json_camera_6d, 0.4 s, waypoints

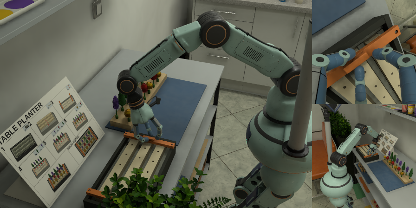R -19 129 1337, 34 83 45, 15 42 -89, 31, tips 0 -25 147, 22 13 146, -20 2 142. Base. Camera 981, 0 -81 -59
{"arm": {"position": [-0.019, 0.129, 1.337], "rotation": [0.930, -0.367, -0.020, 0.149, 0.424, -0.893], "gripper": 0.031, "thumb": [0.000, -0.025, 0.147], "index": [0.022, 0.013, 0.146], "middle": [-0.020, 0.002, 0.142]}, "base": [0.000, 0.000, 0.000]}

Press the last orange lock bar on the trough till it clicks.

{"arm": {"position": [-0.015, 0.136, 1.343], "rotation": [0.925, -0.379, -0.031, 0.145, 0.425, -0.893], "gripper": 0.024, "thumb": [0.000, -0.019, 0.144], "index": [0.016, 0.009, 0.144], "middle": [-0.017, 0.010, 0.144]}, "base": [0.000, 0.000, 0.000]}
